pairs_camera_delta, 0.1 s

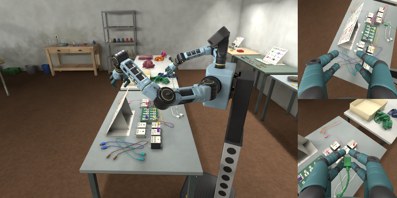R 185 -261 1752, -45 45 77, 74 -31 60, 5, tips 19 -11 131, 19 11 131, -19 15 132, -19 -15 132. L -177 -93 1108, -15 53 84, 95 -15 26, 40, tips 19 28 131, 19 -28 131, -19 -28 131, -19 28 131. Base. Camera 888, -2 -90 -43

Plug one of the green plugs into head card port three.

R: position x=+2 y=+31 z=-4 rotation rx=-2.4 ry=+0.9 rz=-1.8 grip=+1 thumb thumb_x=+0 thumb_y=+0 thumb_z=-1 index index_x=+0 index_y=+0 index_z=+0 middle middle_x=+0 middle_y=-39 middle_z=-24 ring ring_x=+0 ring_y=+39 ring_z=-25 | L: position x=+0 y=+0 z=+0 middle middle_x=+0 middle_y=+0 middle_z=+0 ring ring_x=+0 ring_y=+0 ring_z=+0 | base forward=+0 left=+0 turn_left=+0.0
